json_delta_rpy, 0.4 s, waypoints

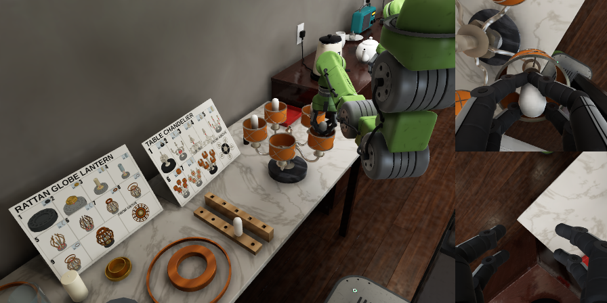R 336 -560 346, -1 1 -100, 70 71 0, 60, tips 19 -38 147, 18 38 147, -18 38 146, -18 -38 147. L 404 -164 260, 2 0 -100, -90 -43 -2, 0, tips 21 2 144, 18 -9 147, -18 -2 143, -18 9 146. Base. Camera -28 808 923, 56 -59 -58, -76 -65 -8

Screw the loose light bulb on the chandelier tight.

{"right": {"position": {"x": -0.6, "y": 0.0, "z": 0.1}, "grip": 0.48, "index": {"index_x": 0.0, "index_y": 0.5, "index_z": -0.2}, "middle": {"middle_x": 0.0, "middle_y": -0.1, "middle_z": -0.2}, "ring": {"ring_x": 0.0, "ring_y": -0.3, "ring_z": 0.0}}, "left": {"position": {"x": -1.0, "y": -0.7, "z": 1.2}, "rotation": {"roll": 0.5, "pitch": -0.1, "yaw": -14.1}, "thumb": {"thumb_x": -2.1, "thumb_y": -3.5, "thumb_z": -1.6}, "index": {"index_x": 0.0, "index_y": 16.4, "index_z": -7.1}, "middle": {"middle_x": 0.0, "middle_y": 4.2, "middle_z": -3.1}, "ring": {"ring_x": 0.0, "ring_y": -15.5, "ring_z": -6.1}}}
